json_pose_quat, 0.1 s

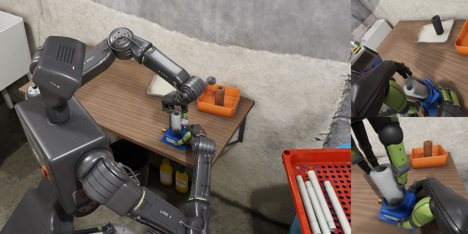R 459 8 28, -25 68 -69, 93 37 2, 63, tips 15 4 126, 24 83 126, 6 83 125, -10 43 56, -22 42 51. L 447 31 135, 0 1 -100, 6 -100 -1, 66, tips 15 -6 124, 24 -87 125, 6 -87 126, -9 -40 66, -21 -39 59. Base. Camera -158 -826 1063, 43 61 -67, 81 -58 -1
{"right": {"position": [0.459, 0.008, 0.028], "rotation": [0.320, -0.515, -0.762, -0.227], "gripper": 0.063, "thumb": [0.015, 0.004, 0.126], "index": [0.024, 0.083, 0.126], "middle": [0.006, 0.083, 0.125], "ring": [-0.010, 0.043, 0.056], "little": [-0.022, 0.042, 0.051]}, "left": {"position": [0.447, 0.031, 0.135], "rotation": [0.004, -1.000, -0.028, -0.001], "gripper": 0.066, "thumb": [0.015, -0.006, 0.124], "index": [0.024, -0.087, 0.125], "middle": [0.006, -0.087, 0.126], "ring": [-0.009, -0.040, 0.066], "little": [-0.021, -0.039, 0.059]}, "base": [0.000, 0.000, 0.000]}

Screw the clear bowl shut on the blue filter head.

{"right": {"position": [0.459, 0.009, 0.026], "rotation": [0.322, -0.516, -0.761, -0.224], "gripper": 0.048, "thumb": [0.018, 0.041, 0.122], "index": [0.022, 0.060, 0.122], "middle": [0.005, 0.064, 0.120], "ring": [-0.011, 0.042, 0.056], "little": [-0.022, 0.042, 0.050]}, "left": {"position": [0.448, 0.032, 0.133], "rotation": [0.005, -0.966, -0.260, 0.001], "ring": [-0.010, -0.040, 0.066]}}
